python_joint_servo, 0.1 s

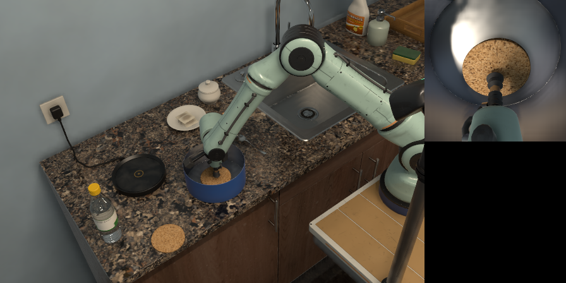R joints -38 46 11 103 -17 31 143, 708 307 24, 3 2 -100, 99 13 3, 40. Camera -184 829 1108, 64 -37 -67, -57 -82 -9
arm.servo_j([-0.657, 0.803, 0.200, 1.791, -0.301, 0.541, 2.488])
arm.gripper.move(0.040)

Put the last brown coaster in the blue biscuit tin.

arm.servo_j([-0.660, 0.754, 0.217, 1.781, -0.283, 0.597, 2.477])
